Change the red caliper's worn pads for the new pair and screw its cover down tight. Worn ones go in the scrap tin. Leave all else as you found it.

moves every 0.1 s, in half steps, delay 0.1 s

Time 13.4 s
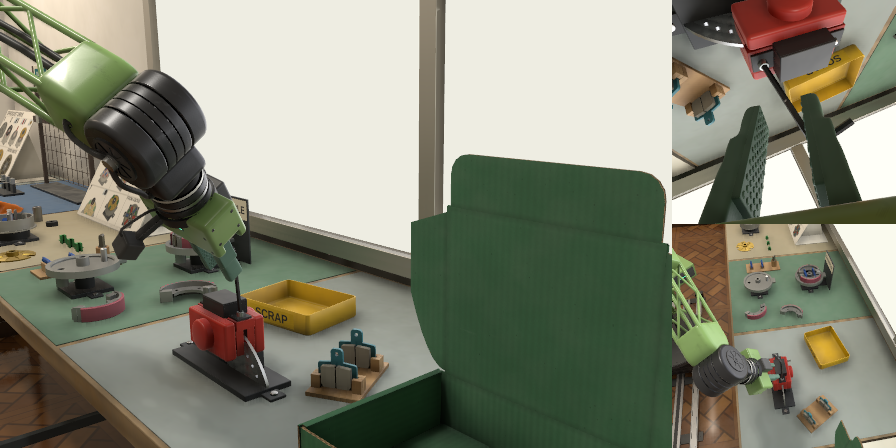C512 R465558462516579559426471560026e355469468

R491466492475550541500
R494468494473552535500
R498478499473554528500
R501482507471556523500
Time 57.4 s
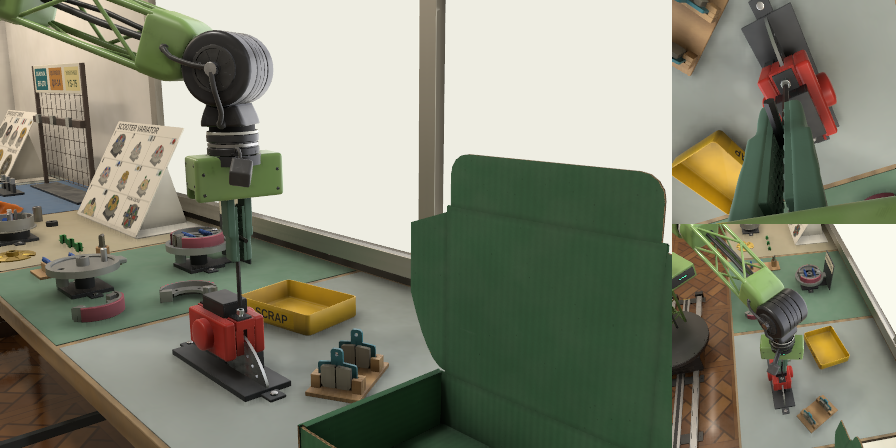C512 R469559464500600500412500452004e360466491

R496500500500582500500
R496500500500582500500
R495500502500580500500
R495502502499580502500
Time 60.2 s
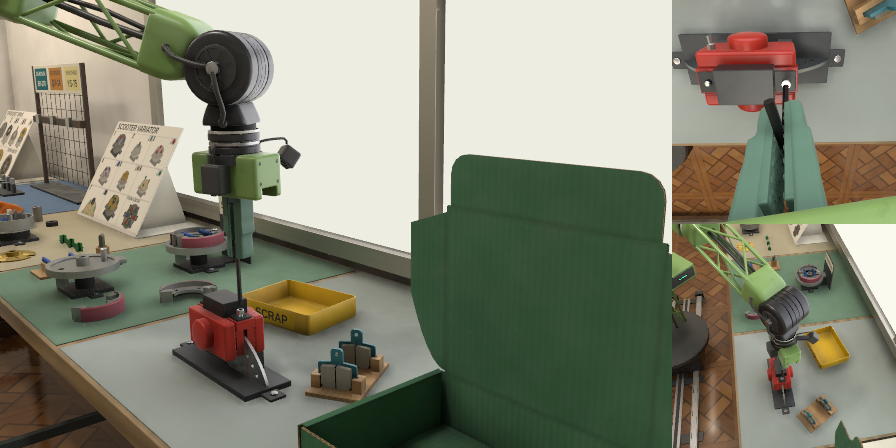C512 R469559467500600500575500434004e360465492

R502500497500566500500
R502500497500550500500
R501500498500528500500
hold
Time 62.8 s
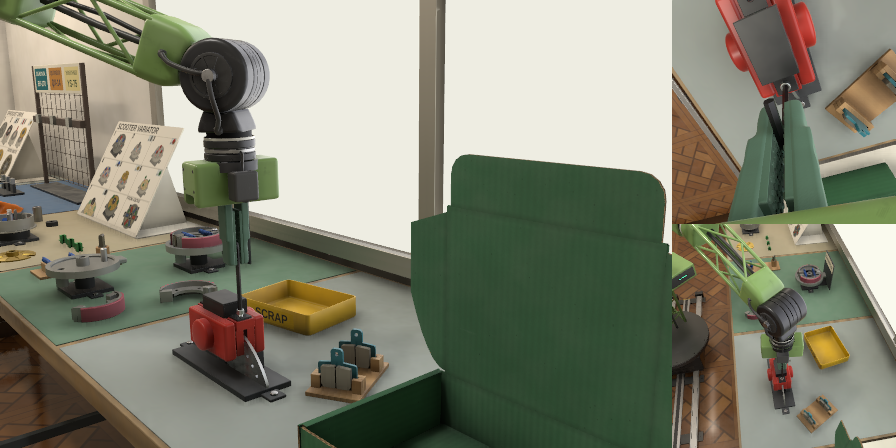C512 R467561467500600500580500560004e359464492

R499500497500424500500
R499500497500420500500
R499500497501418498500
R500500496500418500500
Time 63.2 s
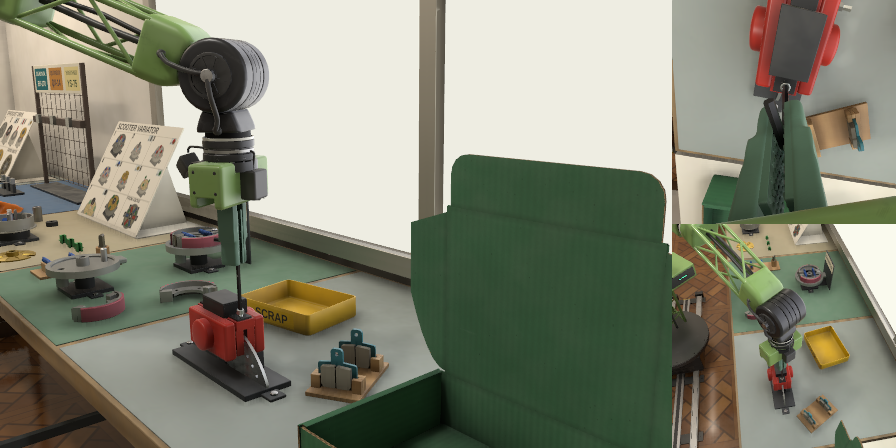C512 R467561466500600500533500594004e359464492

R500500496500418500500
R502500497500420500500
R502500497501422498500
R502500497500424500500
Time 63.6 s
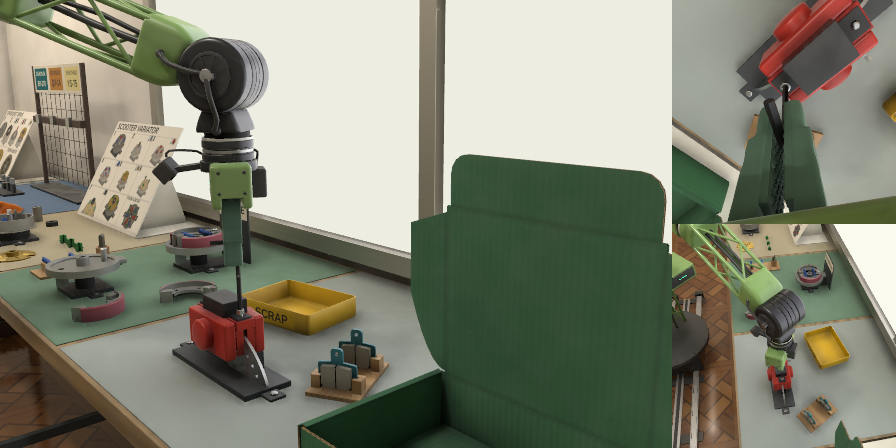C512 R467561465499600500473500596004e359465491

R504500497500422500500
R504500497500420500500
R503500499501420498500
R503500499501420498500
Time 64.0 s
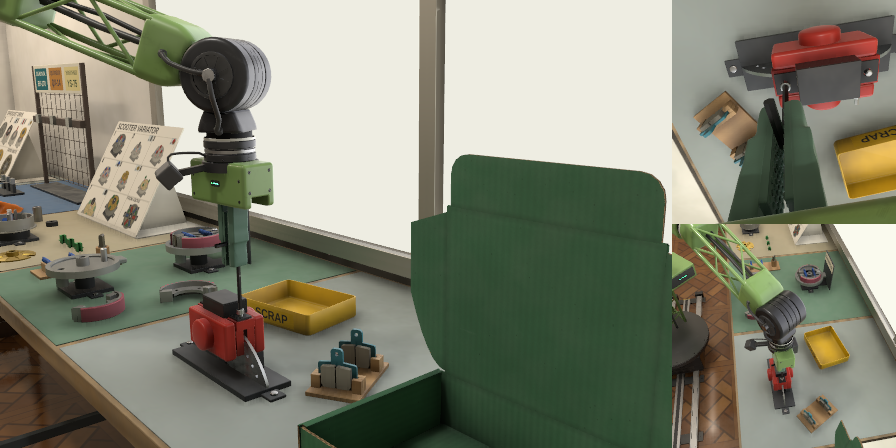C512 R467561464499600500424499565004e360465491

R504500500500418500500
R504500500500418500500
R504500500500422500500
R504500500501424498500
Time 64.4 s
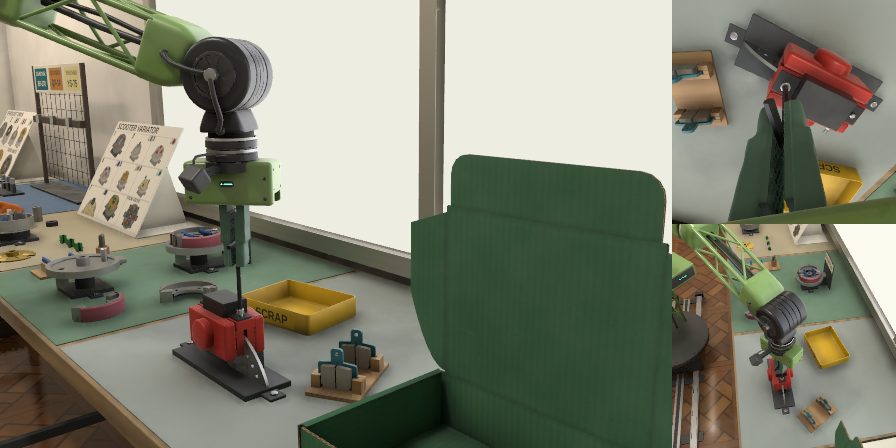C512 R468561464499600499400499510004e360466491

R503500502501422498500
R503500502500420500500
R503500502500420500500
R503500502500422500500
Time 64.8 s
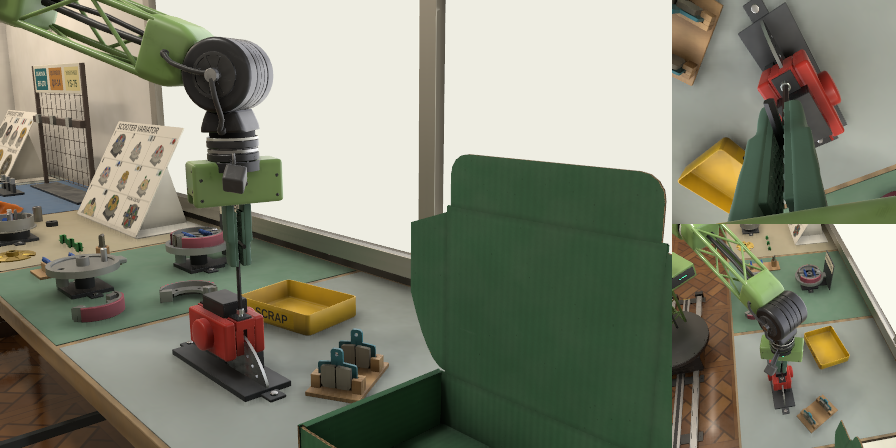C512 R469561464500600499412500453004e361466491

R503500504501436498500
R501498503500456500500
R502496501500486500500
R500492500500508500500
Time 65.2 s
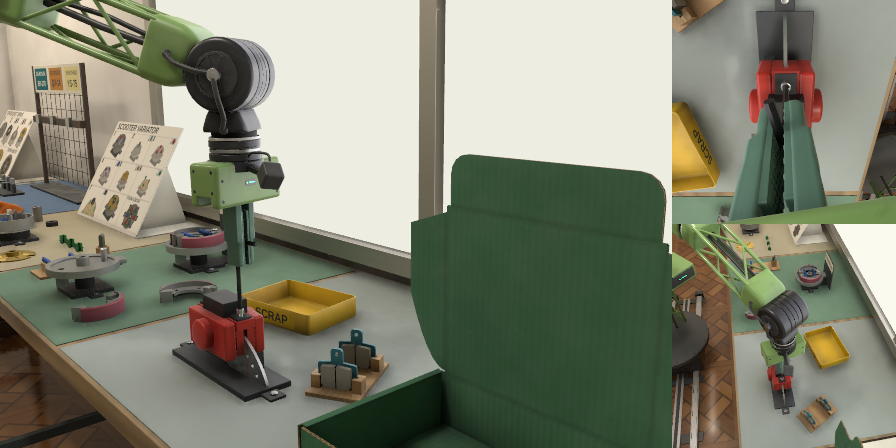C512 R469561465500600499443500418004e361466491

R500488500500512500500
R500490500
R500494500
hold
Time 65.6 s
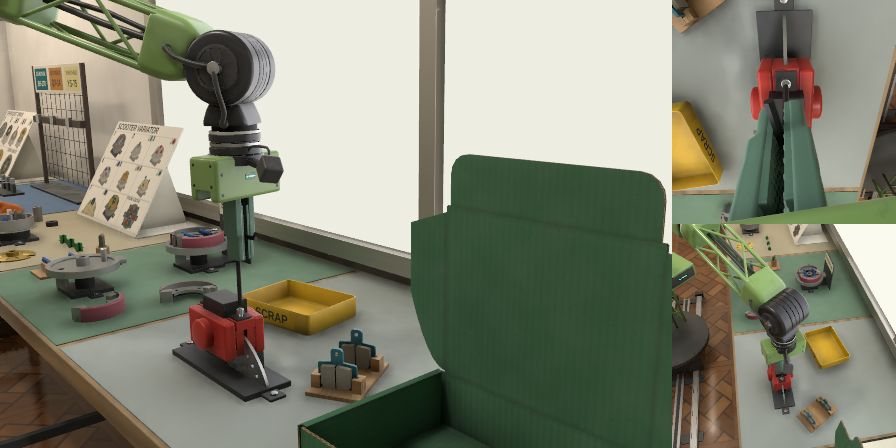C512 R469559465500600499439499421004e360466492

hold
hold
R501502498500518500500
R499500497500538500500
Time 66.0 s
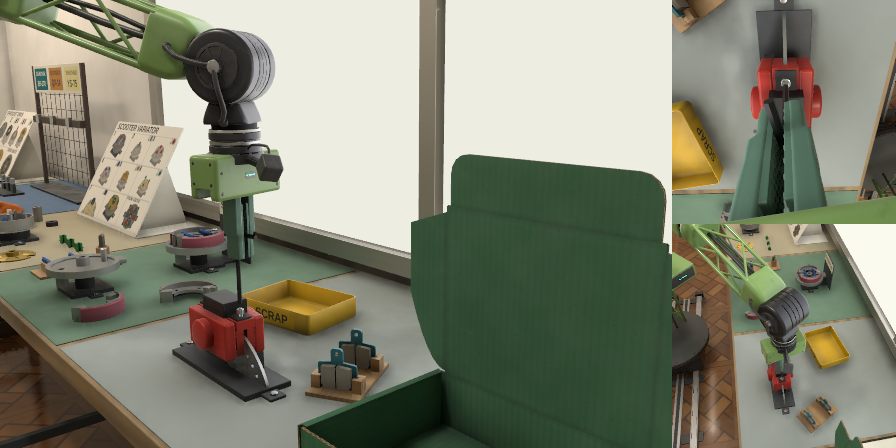C512 R469558465500600499439499421004e360466492

R497500498500558500500
R497498498500574500500
R497500498500580500500
R497502498500582500500
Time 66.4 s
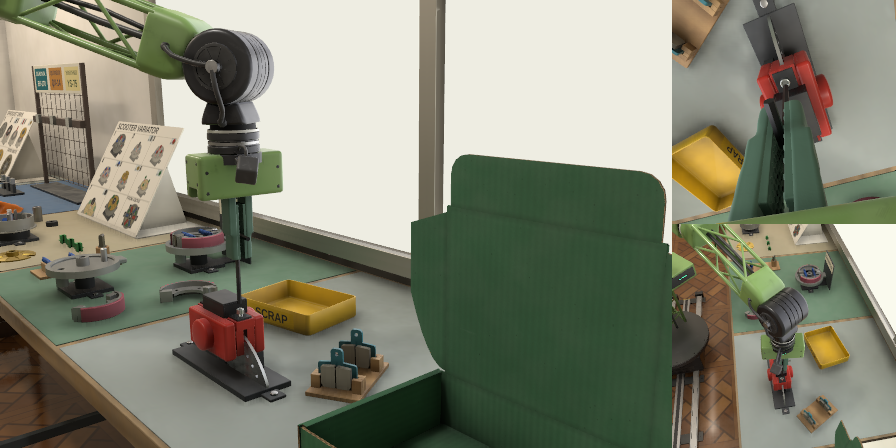C512 R469558464500600499416499445004e360466491

R496500500500582500500
R496500500500580500500
R496500500500580500500
R495500502500582500500
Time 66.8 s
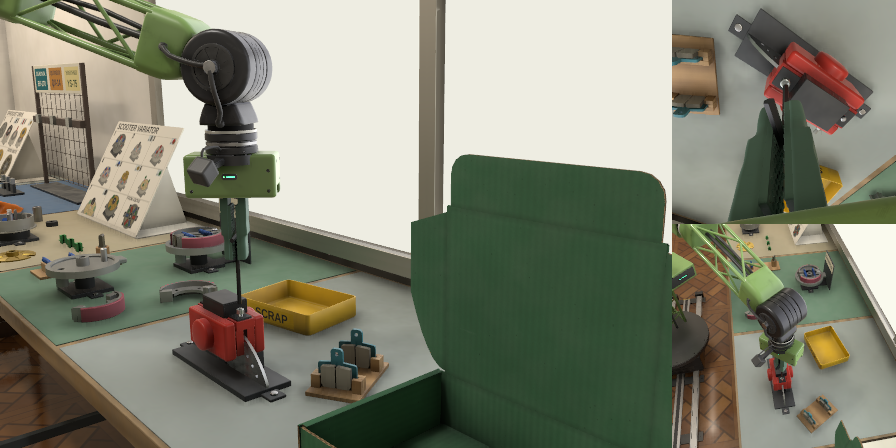C512 R468559464499600500401500511004e360465491

R496500503500582500500
R496500503500582500500
R496500503500582500500
R498500503500580500500
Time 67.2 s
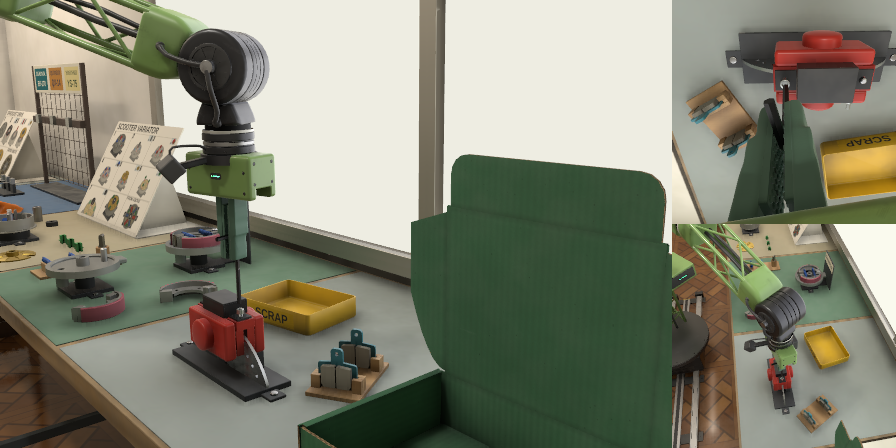C512 R467559464499600500425500566004e359464491

R498500503500580500500
R500500504500582500500
R500500504500582500500
R500500504500582500500
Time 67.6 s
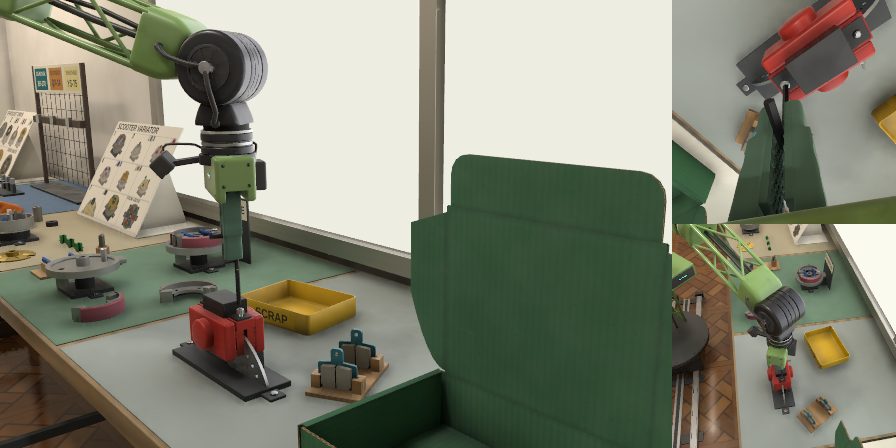C512 R466559465499600500477500597004e359464492

R500500504500580500500
R500498504500580500500
R502500505500582500500
R503500504500582500500
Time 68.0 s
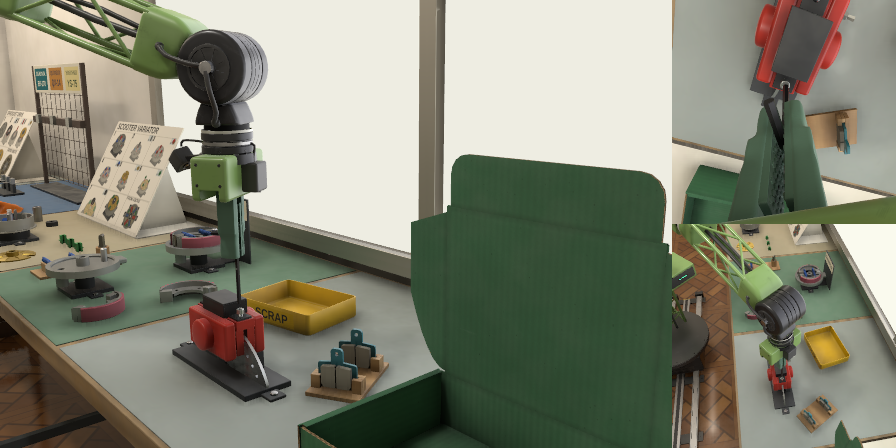C512 R466559466499600500536500593004e359464492

R503500502500582500500
R503500502500582500500
R503500502500580500500
R503500502498580499500
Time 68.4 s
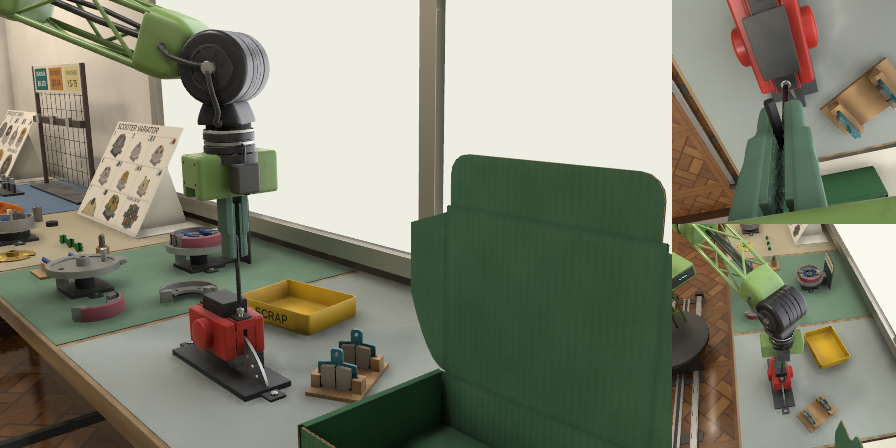C512 R467559467500600501584500555004e359464492

R503500502498582499500
R503500502500582500500
R505500498500582500500
R504500497500582500500
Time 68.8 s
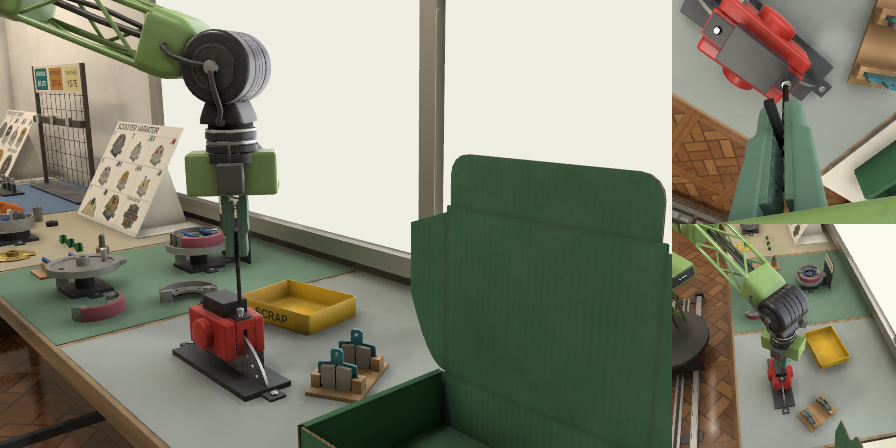C512 R468558467500600500600500497004e359464493

R503500499500580500500
R504500497500580500500
R504500497500582500500
R504500497500580500500
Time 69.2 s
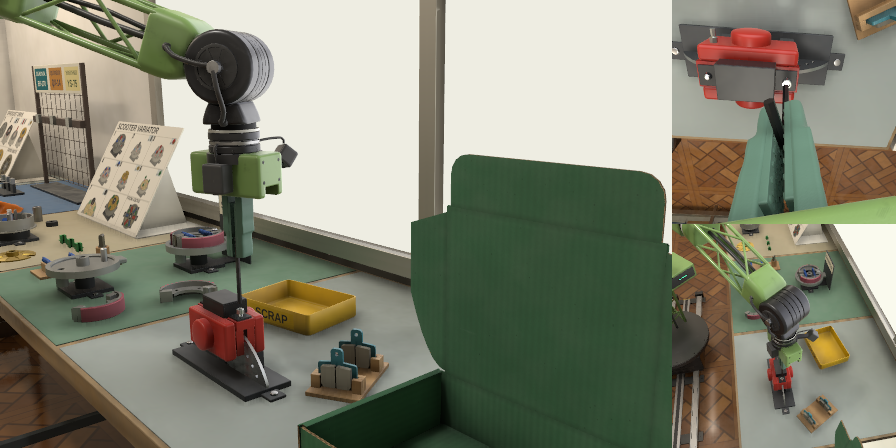C512 R469559467500600500580500441004e360465492

R504500497500566500500
R502500497500548500500
R499498497498528499500
R500498500
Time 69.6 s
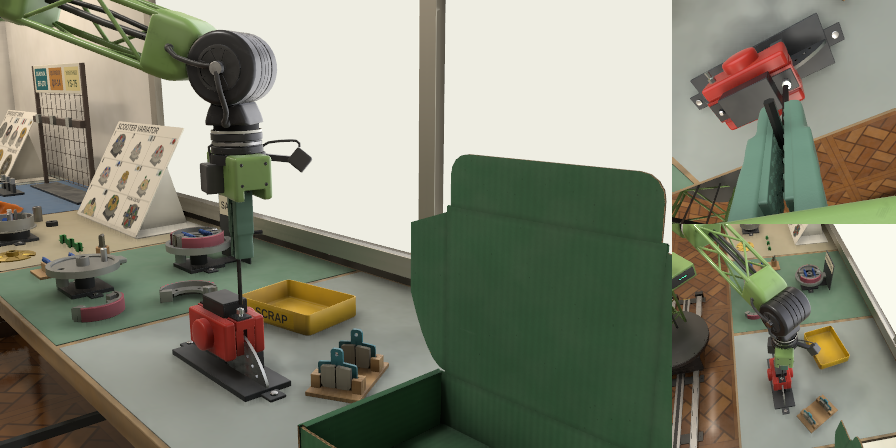C512 R469559466500600500542500409004e361466492

hold
hold
R500502500
R500506500
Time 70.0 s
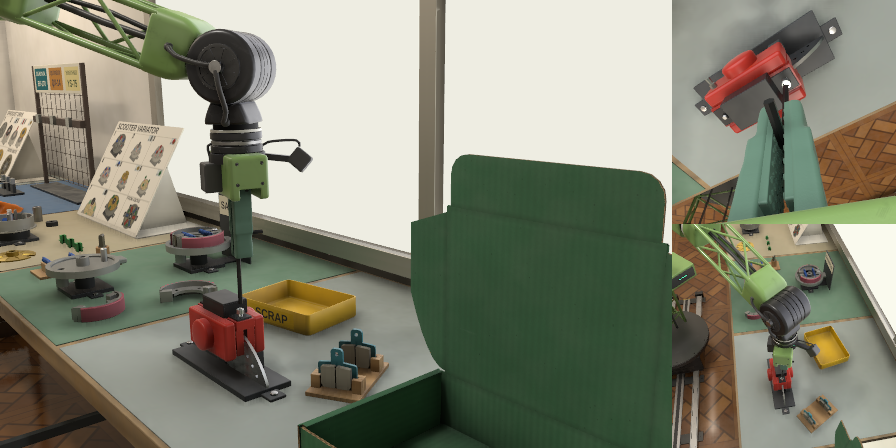C512 R469558466500600499538499408004e360466492

R498510499
R498510499
R500508500502492501500
R499506502502482501500
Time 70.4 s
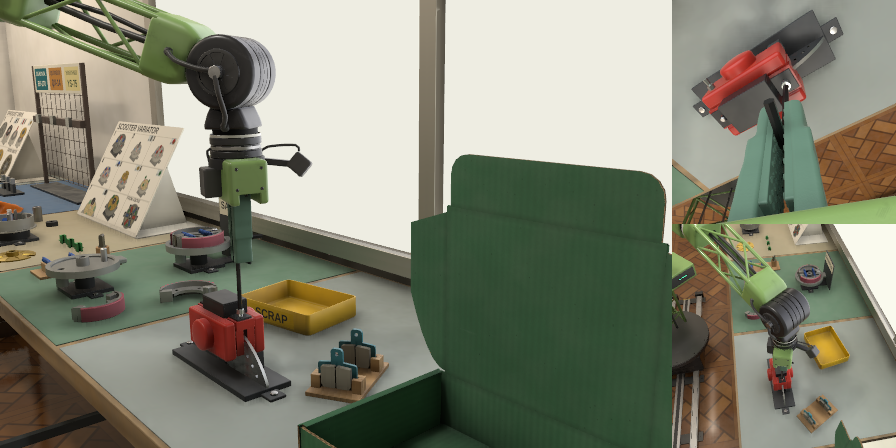C512 R469560466500600499538499408004e361466492

R499504502500460500500
R498500503501438498500
R498500503500428500500
R498500503500426500500
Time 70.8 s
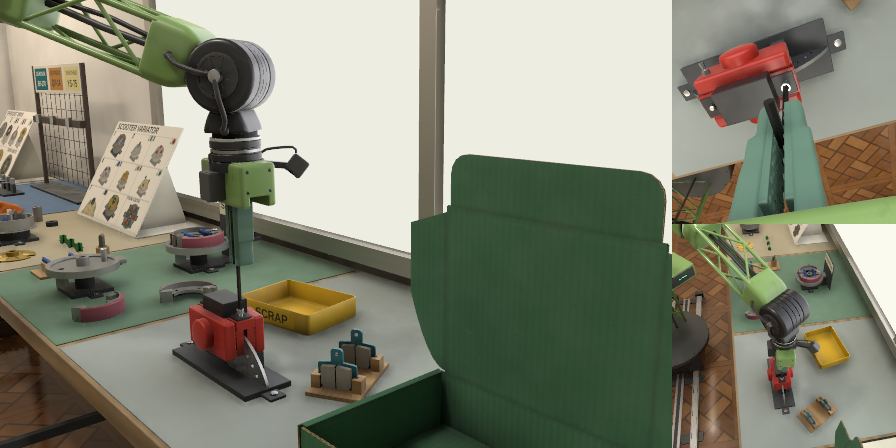C512 R469561466500600500563500423004e361466492

R498500503500426500500
R497500501503428499500
R497500501502424501500
R497500501500422500500
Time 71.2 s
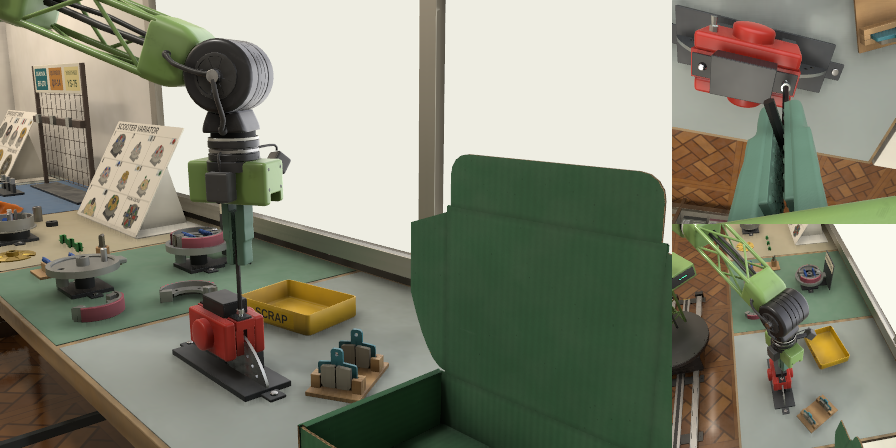C512 R468561467500600499592500461004e360465492

R497500501500424500500
R496500500500426500500
R498500499500424500500
R498500499500424500500
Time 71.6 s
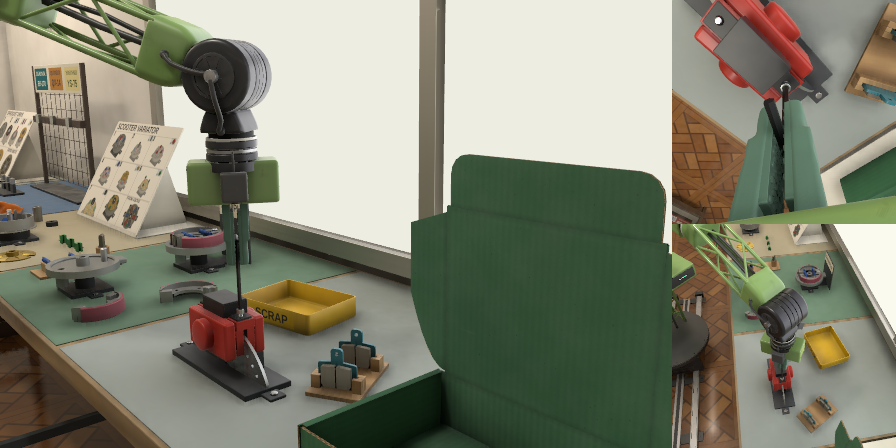C512 R468561467500600500597500524004e360465492

R498500499502438501500
R498500499500456500500
R500500500500478500500
hold
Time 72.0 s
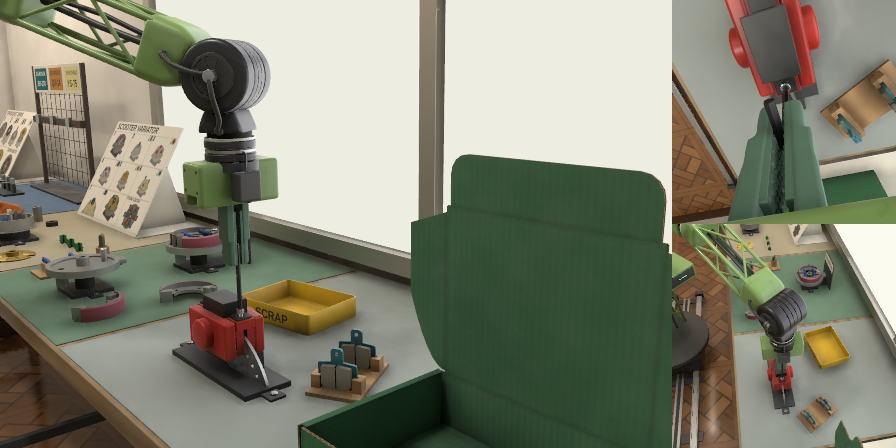C512 R467561467500600500576500565004e359465492

hold
R500500500501500498518
hold
hold
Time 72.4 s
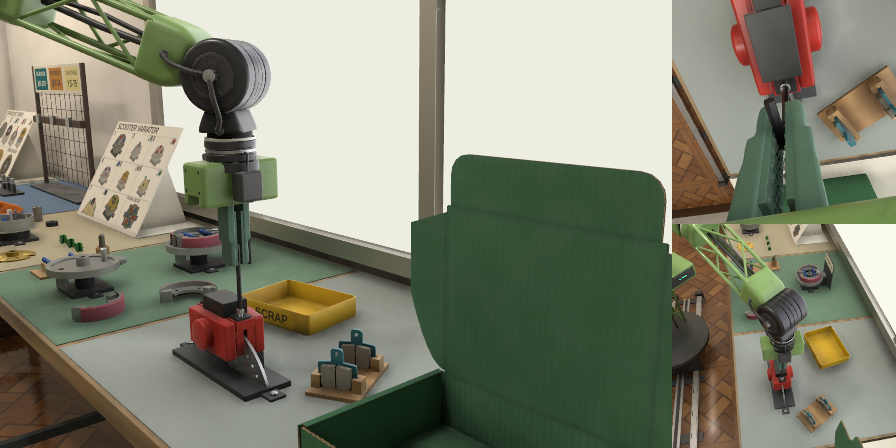C512 R467561467500600500574500567009e359465492

hold
hold
hold
R500500500500500500476
hold
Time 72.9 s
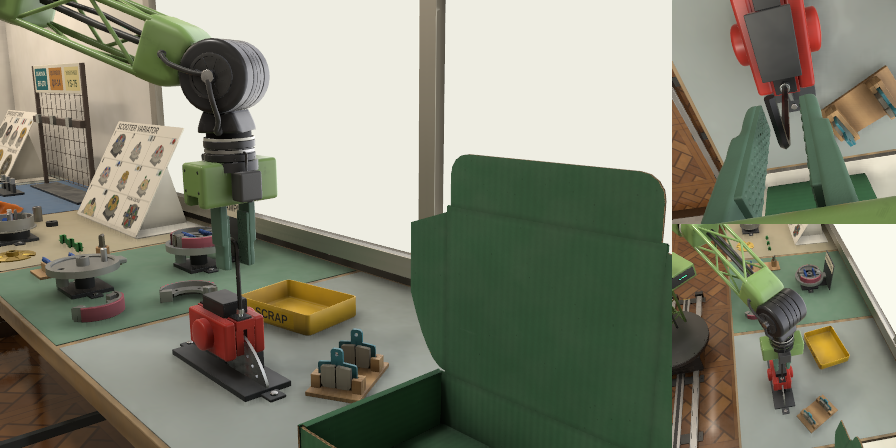C512 R467561467500600500575500567024e359464492

hold
hold
hold
hold
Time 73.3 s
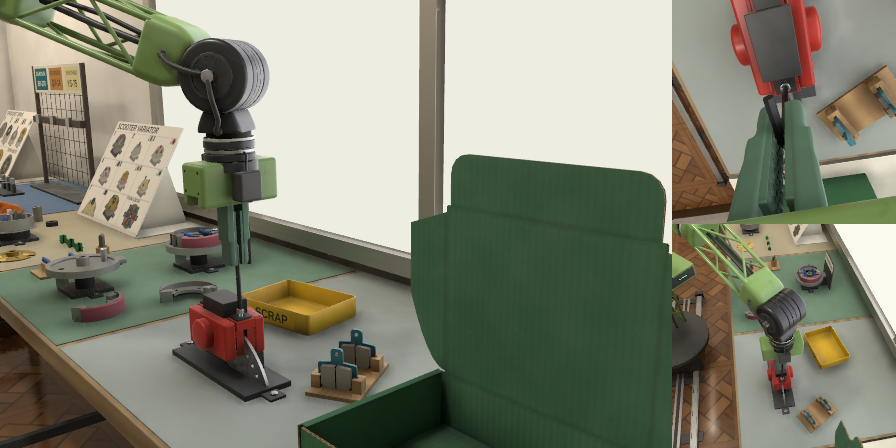C512 R467561467500600500575500567004e359464492

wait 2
R500500500502500501500
R500500500503498502500
R500502500503498502500
R500502500503492502500
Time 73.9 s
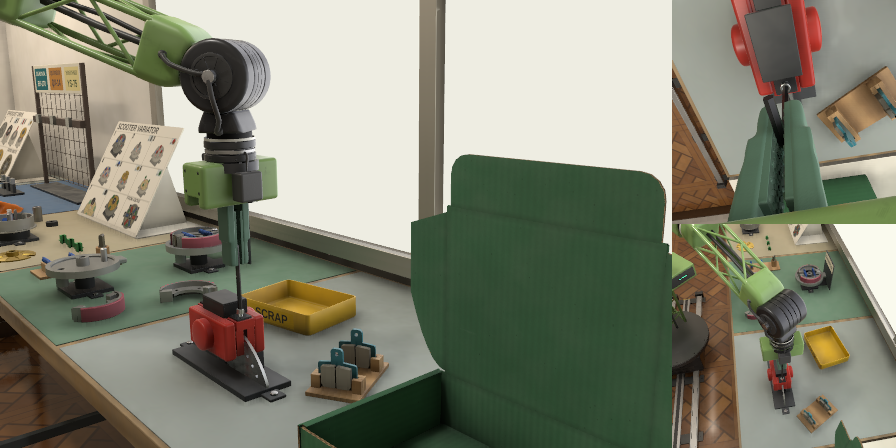C512 R467561466499600501574500567004e360465492

R500502500503474502500
R498502499503454502500
R498502499502434501500
R498502499500422500500
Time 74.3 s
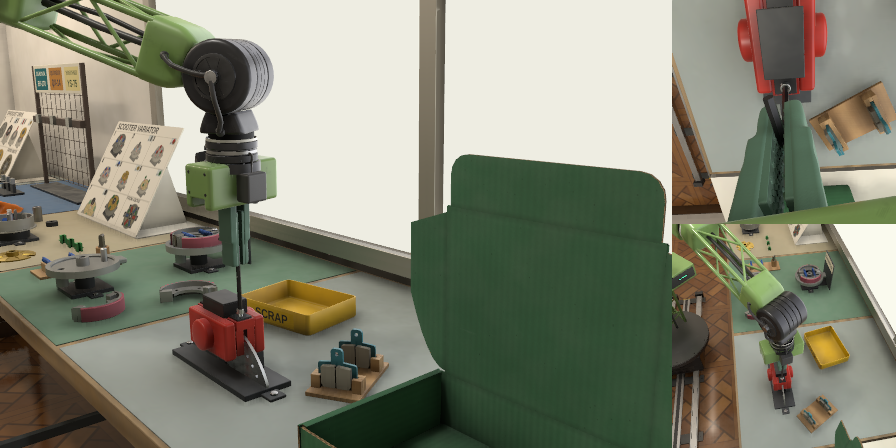C512 R467561466497600503561499580004e361466491

R498502499500420500500
R498502499500422500500
R498502499500440500500
R500502500502462501500
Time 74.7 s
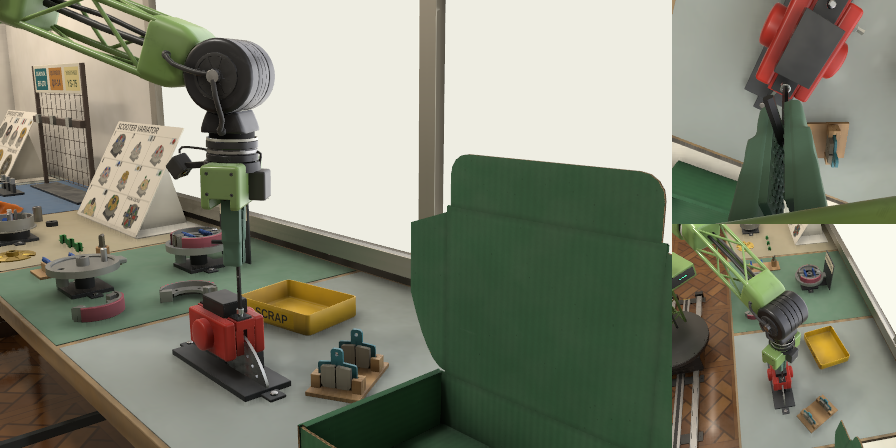C512 R467561466497600501507499600004e361466491

R500498500501488503500
R499494502501508503500
R499490502500510500500
R499488502
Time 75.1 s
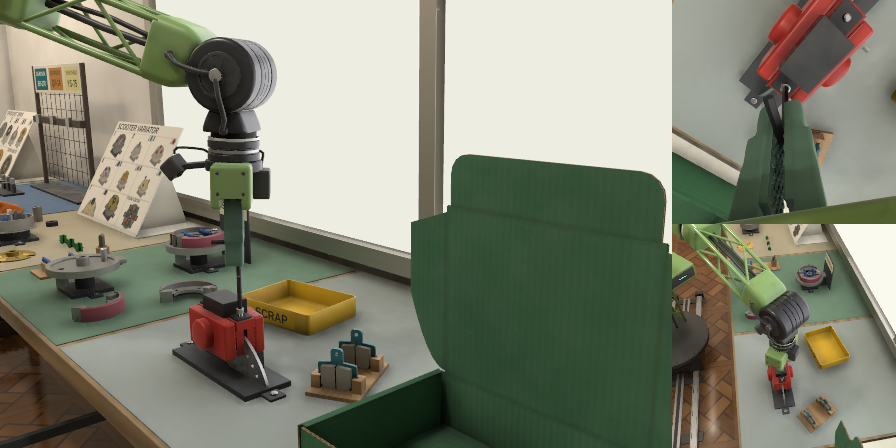C512 R467561465496600500493499600004e361467491

R500492500500502500500
hold
hold
hold
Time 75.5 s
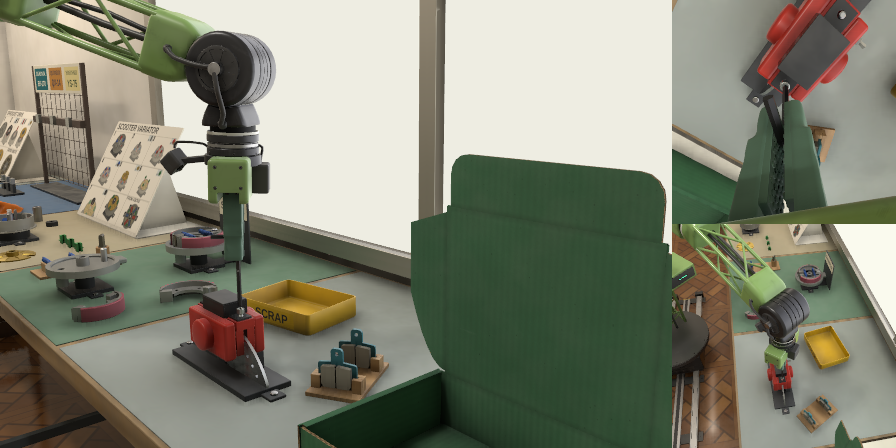C512 R467559466496600500497499600004e361466492

R499500502500514500500
R499500502500532500500
R501500503500550500500
R501500503500564500500
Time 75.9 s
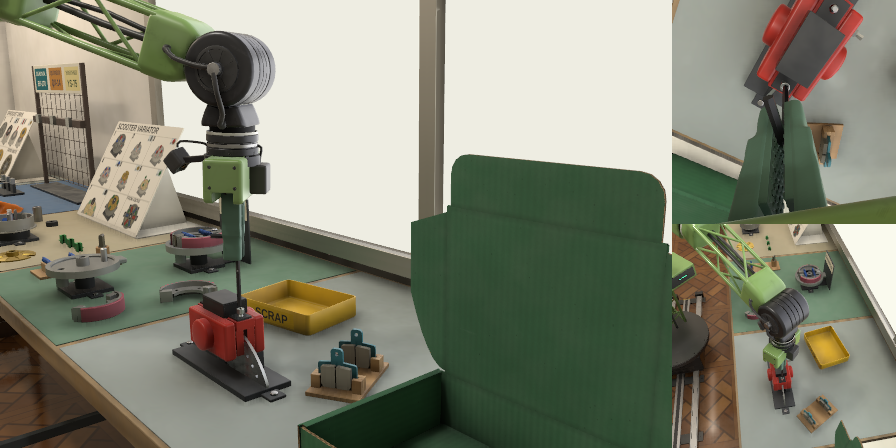C512 R467559466496600501513500599004e360466492

R501500503500568500500
R502500501500566500500
R502500501500566500500
R501500503500566500500
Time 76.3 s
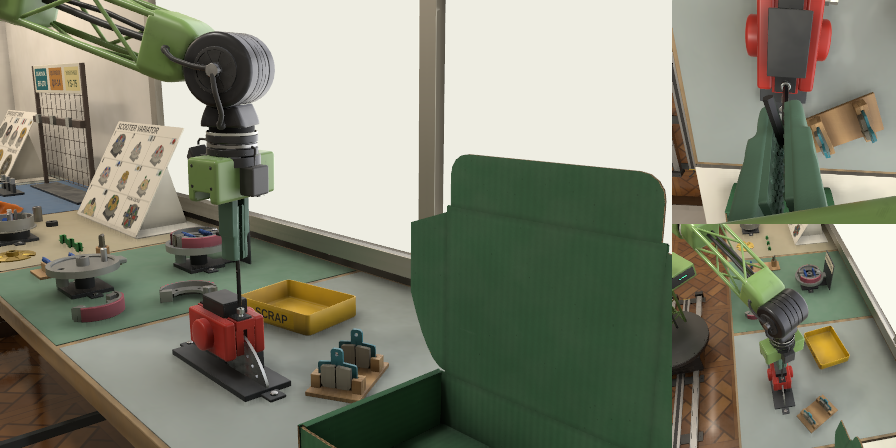C512 R467559466497600503559500581004e360466491

R501498503501556498500
R502500501501540498500
R502500501500522500500
hold
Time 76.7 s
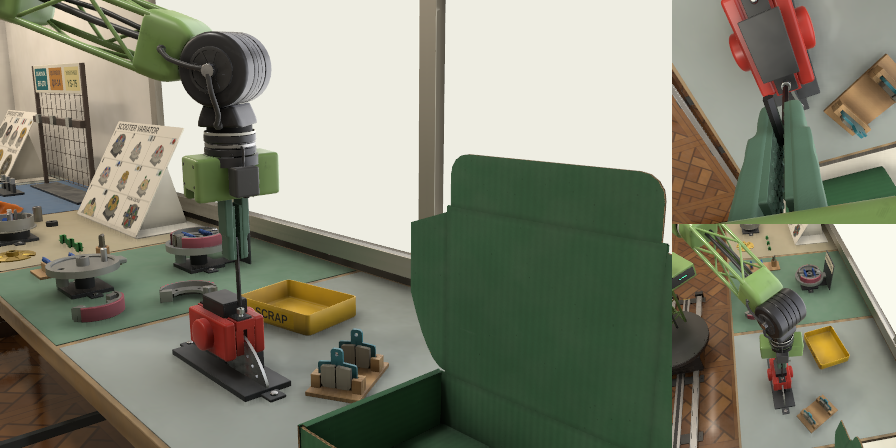C512 R467559467499600504584499554004e360465491

R500502500
hold
R500500500
hold
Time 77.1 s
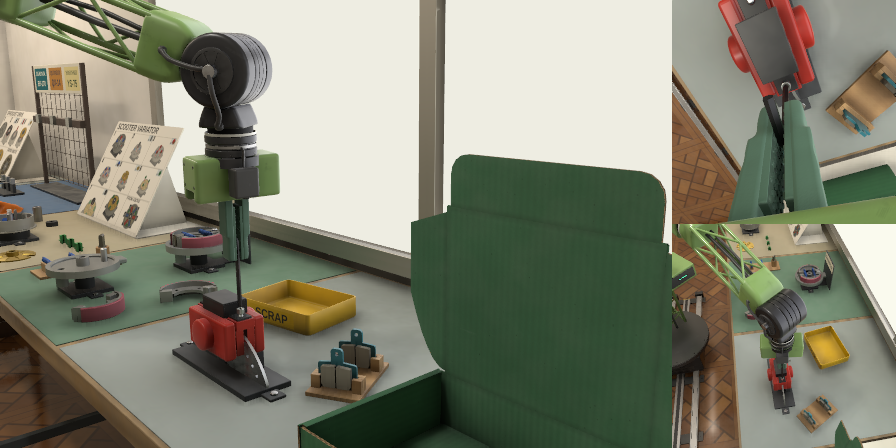C512 R467559467498600504585499553004e360465491

R500500500
R501504498
R501506498
R500508500
R500508500500494500500
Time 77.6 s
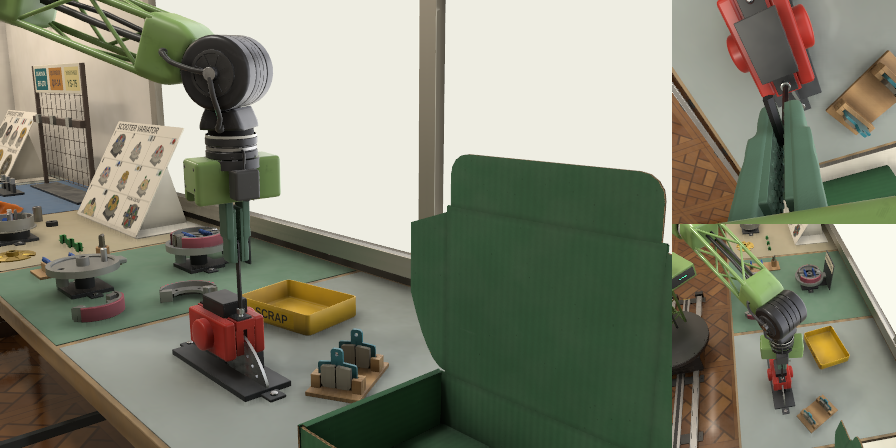C512 R467560466498600504585499553004e360466491

R500506500500482500500
R498504499500462500500
R498502499500440500500
R498502499500426500500
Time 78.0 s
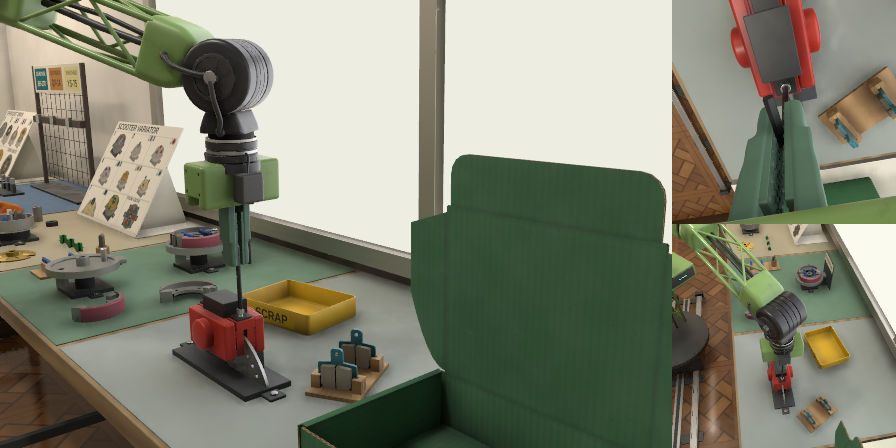C512 R467561466498600503572499569004e360466491

R499502497500422500500
R499502497500428500500
R499502497500442500500
R499502497500462500500
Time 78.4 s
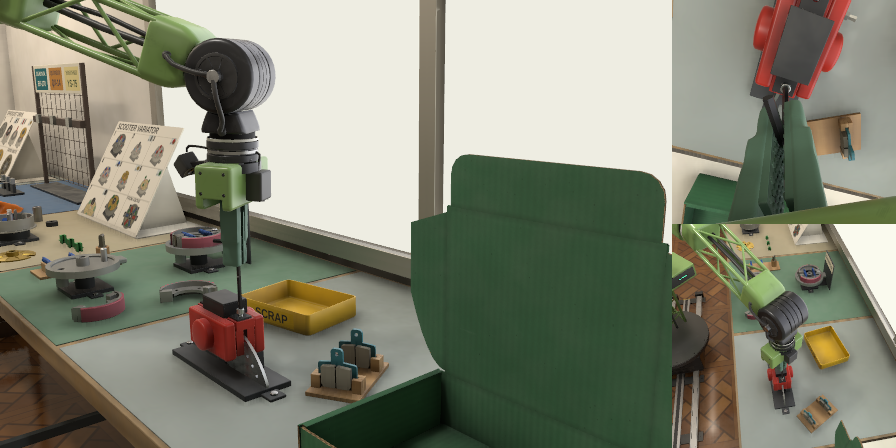C512 R467561466496600502526499597004e361467491

R501502498500484500500
hold
hold
R500502500500500500518
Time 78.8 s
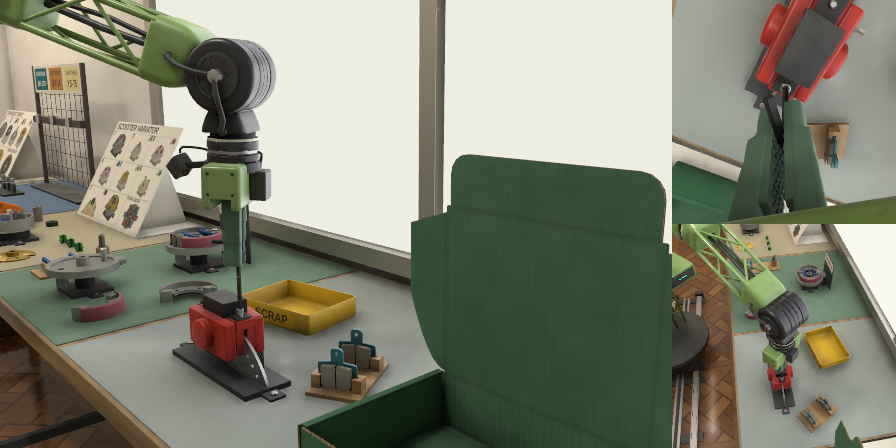C512 R467561466496600501514499599004e361467491

hold
hold
hold
hold
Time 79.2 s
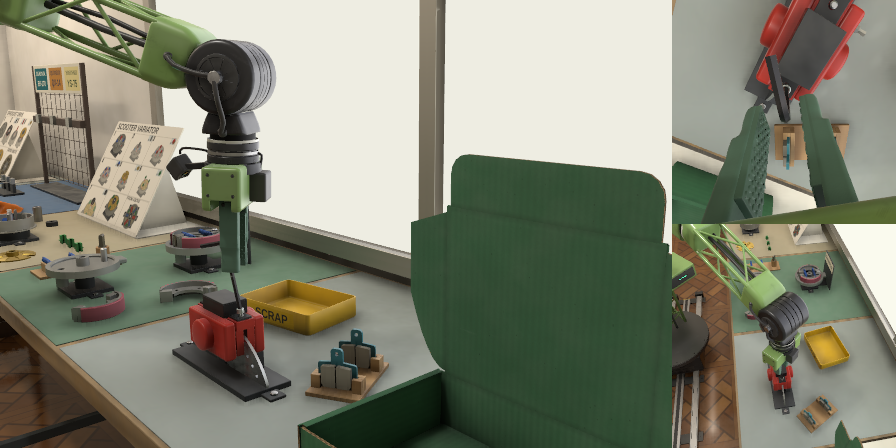C512 R467561466496600501513499599024e361467491

hold
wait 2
R500492500
R502482501
R502468501
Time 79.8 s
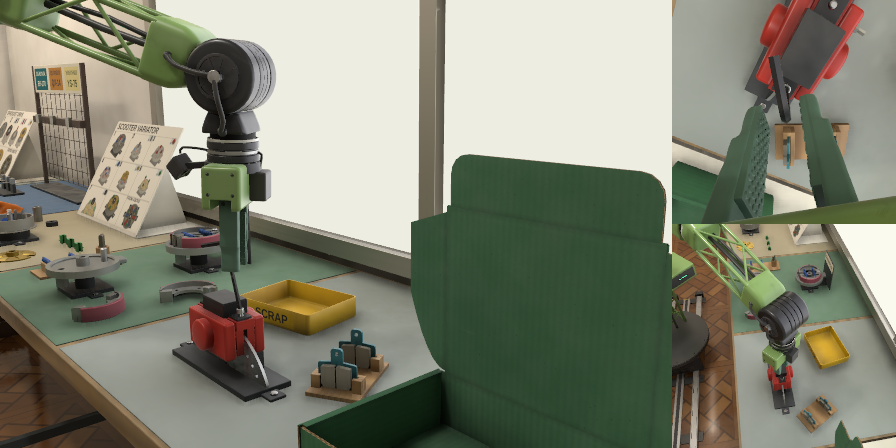C512 R467561466496600501514499599024e361467491

R501456498501498498500
R498452495505490498500
R494458490513480498500
R493474484521466496500
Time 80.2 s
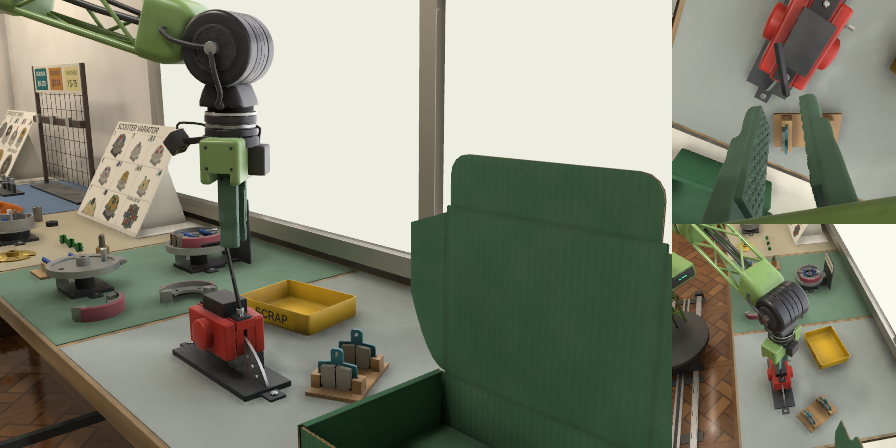C512 R467552465497600503510498599024e359465491

R487484479527452492500
R488494477532444488500
R488504480535442483500
R492512486533444477500
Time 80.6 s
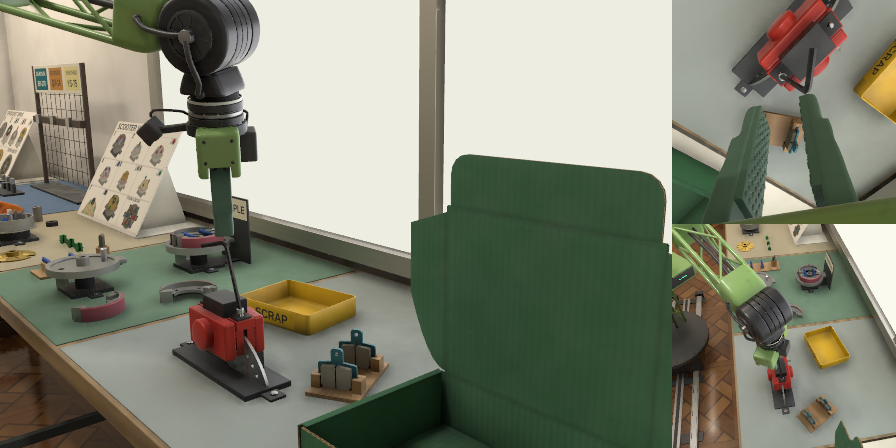C512 R464548461498598521477480595024e357465483

R496520495532446472500
R500528504530448467500
R502534505528450463500
R505536507526454457500
